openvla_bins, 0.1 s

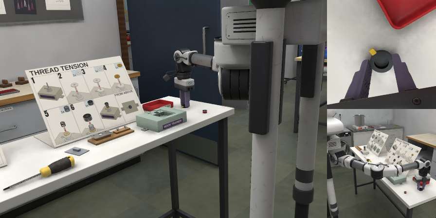R 103 -27 1488, 7 96 28, -44 -22 87, 32. Camera 1259, -7 -96 -28

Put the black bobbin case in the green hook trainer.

124 120 118 129 143 132 53
